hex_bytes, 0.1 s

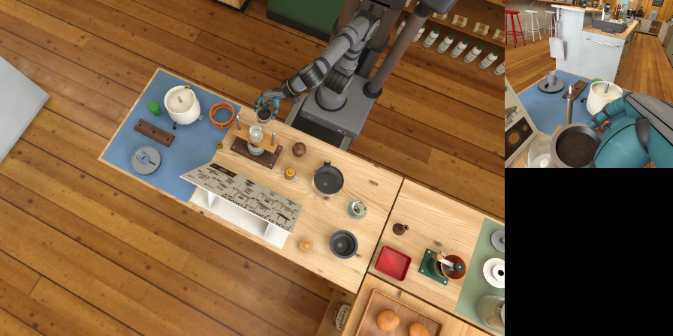R 13 1089 519, -26 81 -52, -89 1 45, 35, tips 12 7 105, 13 71 105, 6 37 53. Base. Camera 1346, -3 96 28, 100 3 0

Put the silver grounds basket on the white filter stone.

7FD7FD803800800800C01800800800800800800800800800800800800
